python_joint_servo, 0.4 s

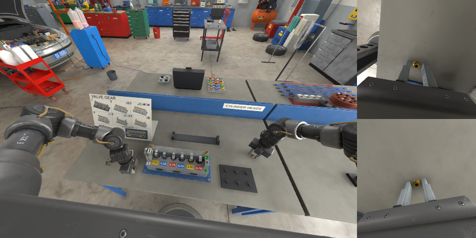R joints 78 44 -122 76 -49 1 -15, 512 -433 10, -1 0 -100, -65 -76 0, 29. L joints 72 44 -122 116 -53 -30 69, 346 301 11, 0 0 -100, 100 7 0, 29. Torso joints 909. Base. Camera 129 9 737, 66 7 -75, 11 -99 0
right.servo_j([1.355, 0.767, -2.132, 1.318, -0.850, 0.015, -0.261])
right.gripper.move(0.029)
left.servo_j([1.257, 0.767, -2.127, 2.017, -0.925, -0.517, 1.211])
left.gripper.move(0.029)
torso.move(0.909)
base.move(0.000, 0.000, 0.000)

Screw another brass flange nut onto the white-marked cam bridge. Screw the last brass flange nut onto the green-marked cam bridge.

right.servo_j([1.353, 0.764, -2.132, 1.312, -0.849, 0.018, -0.263])
right.gripper.move(0.008)
left.servo_j([1.257, 0.766, -2.127, 2.015, -0.925, -0.514, 1.210])
left.gripper.move(0.010)
